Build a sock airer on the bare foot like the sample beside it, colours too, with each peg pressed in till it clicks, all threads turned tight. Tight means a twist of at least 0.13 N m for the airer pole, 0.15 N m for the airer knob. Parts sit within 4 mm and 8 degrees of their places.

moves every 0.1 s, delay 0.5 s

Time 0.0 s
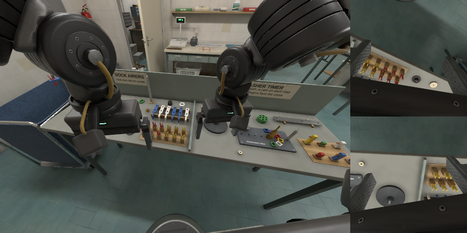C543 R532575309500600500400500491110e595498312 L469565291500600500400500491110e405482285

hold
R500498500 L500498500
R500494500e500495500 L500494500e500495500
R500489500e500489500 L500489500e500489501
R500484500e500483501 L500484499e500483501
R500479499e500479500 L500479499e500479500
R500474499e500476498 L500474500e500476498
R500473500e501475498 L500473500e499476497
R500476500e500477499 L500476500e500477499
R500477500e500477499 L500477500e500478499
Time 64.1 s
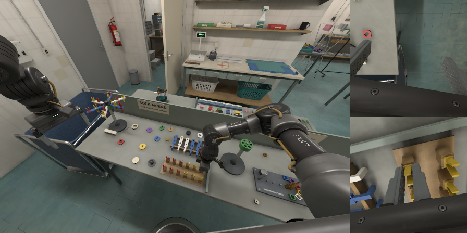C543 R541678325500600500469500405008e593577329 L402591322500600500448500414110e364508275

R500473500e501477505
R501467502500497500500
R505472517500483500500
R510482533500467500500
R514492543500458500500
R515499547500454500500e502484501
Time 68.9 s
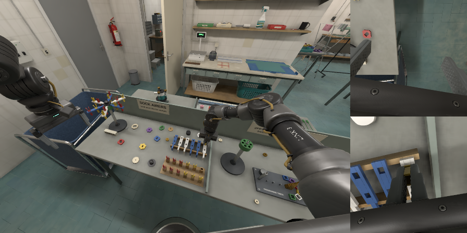C543 R555679369501600500595499470008e584569333 L402591322500600500448500414110e364508276

R500503500
R500501500500500501516
hold
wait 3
R500499500
R500496500
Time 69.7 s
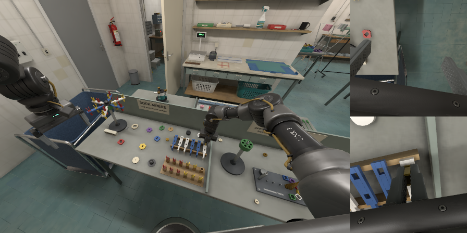C543 R555679369500600500595500470008e585569333 L402591322500600500448500414110e364508275

R500480500
R498465498500498500500
R484466487500484500500
R467478475500468500500
R457490467500458499500
R453497465500454499500e475495505
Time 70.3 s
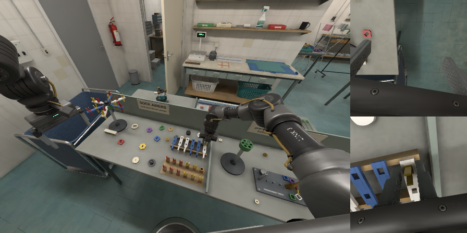C543 R555679369500600500595500470024e585569333 L402591322500600500448500414110e364508275

R454502465499454500500e475506504
R453503465499454500500e472507503
R454502465499454500500
R456501466500455500500
R459501469500459500500
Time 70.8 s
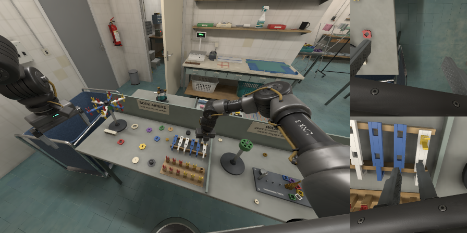C543 R541666359500600501599500516024e581558335 L402591322500600500448500414110e364508276

R466501474500467500500
R479505484499479500500
R491508493499490501500
R498506498500497501500
hold
